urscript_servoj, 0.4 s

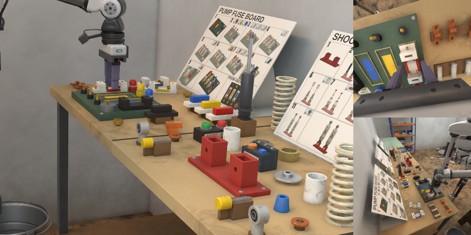R joints -46 107 96 117 77 77 -33, 669 -90 814, 0 -1 -100, 57 82 0, 45. Torso joints 527. Base. Camera -728 -1085 1208, 84 46 -28, 50 -87 6
servoj([-0.8087, 1.8724, 1.6783, 2.0352, 1.3424, 1.3385, -0.5806])
rq_move(150)
set_torso([0.527])
set_base([0.000, 0.000, 0.0000])

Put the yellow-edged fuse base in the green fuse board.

servoj([-0.6861, 1.8748, 1.6473, 1.8170, 1.2920, 1.4239, -0.3626])
rq_move(140)
set_base([0.000, 0.000, 0.0001])
